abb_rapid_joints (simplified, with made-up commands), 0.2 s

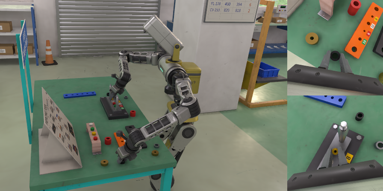R joints 86 30 -101 119 -122 100 130, 416 -138 63, 39 -33 -86, -64 -77 0, 18. L joints 82 87 -105 74 -51 63 -87, 392 512 18, 25 -43 -87, -86 -51 0, 29. Torso joints 413. Base. Camera 505 1632 861, -16 -90 -40, -99 15 6
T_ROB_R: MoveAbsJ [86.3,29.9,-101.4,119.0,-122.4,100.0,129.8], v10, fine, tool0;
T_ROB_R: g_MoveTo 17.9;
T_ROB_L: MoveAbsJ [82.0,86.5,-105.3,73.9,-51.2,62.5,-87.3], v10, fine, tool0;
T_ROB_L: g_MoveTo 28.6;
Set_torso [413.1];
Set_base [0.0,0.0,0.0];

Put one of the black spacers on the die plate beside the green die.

T_ROB_R: MoveAbsJ [85.3,30.2,-102.0,118.4,-123.3,98.5,129.7], v40, fine, tool0;
T_ROB_R: g_MoveTo 0.0;
T_ROB_L: MoveAbsJ [82.0,86.4,-105.2,73.8,-51.3,62.6,-87.2], v10, fine, tool0;
T_ROB_L: g_MoveTo 0.0;
